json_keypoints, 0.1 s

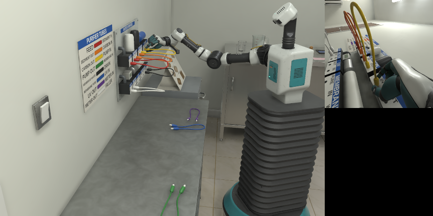R 697 -475 1187, 89 14 -43, 23 67 71, 12, tips 17 29 123, 16 66 124, 6 44 64, -10 42 57, -22 41 52. Base. Camera 1102 1525 1668, -22 -89 -40, -97 24 0
{"arm": {"points": [590.2, -491.9, 1238.5, 693.7, -485.2, 1176.0, 701.0, -464.0, 1198.5], "thumb": [17.1, 28.6, 123.4], "index": [15.6, 66.2, 124.4], "middle": [6.5, 44.5, 64.1], "ring": [-10.2, 42.5, 57.2], "little": [-22.0, 40.7, 52.4]}, "base": [0.0, 0.0, 0.000]}

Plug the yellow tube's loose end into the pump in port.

{"arm": {"points": [571.5, -499.1, 1248.1, 674.6, -494.2, 1184.1, 683.1, -469.4, 1210.4], "thumb": [16.2, 24.7, 123.8], "index": [14.6, 69.8, 125.5], "middle": [6.5, 42.7, 71.6], "ring": [-10.2, 42.5, 60.7], "little": [-21.5, 39.8, 56.4]}, "base": [0.1, 0.0, 0.000]}
